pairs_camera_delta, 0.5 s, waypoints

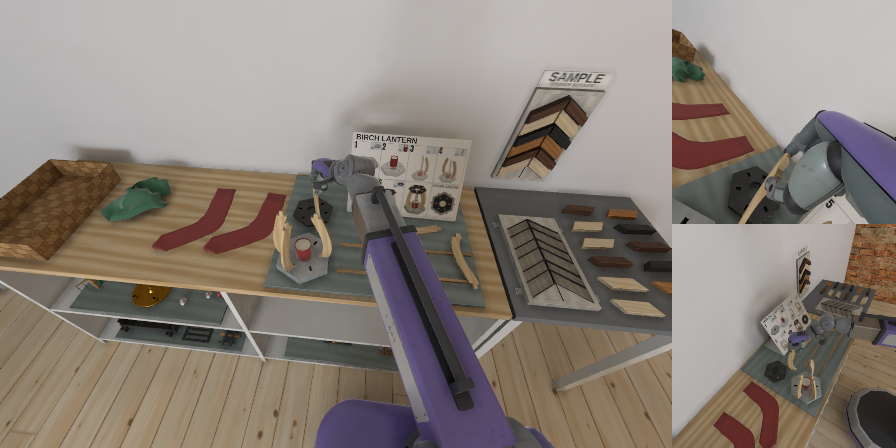R -62 -115 882, -28 50 82, -39 -84 38, 6, tips 17 29 122, 15 66 123, 7 33 75, -8 29 69, -17 31 60. Base. Head 7 49. Camera 852, 0 -66 -75

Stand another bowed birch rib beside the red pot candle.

position x=-53 y=+35 z=-17 rotation rx=-0.1 ry=-2.4 rz=+1.7 grip=-6 thumb thumb_x=+0 thumb_y=+8 thumb_z=-2 index index_x=+1 index_y=-8 index_z=-1 middle middle_x=+0 middle_y=+0 middle_z=-4 ring ring_x=+0 ring_y=+0 ring_z=-5 little little_x=+0 little_y=+0 little_z=-3
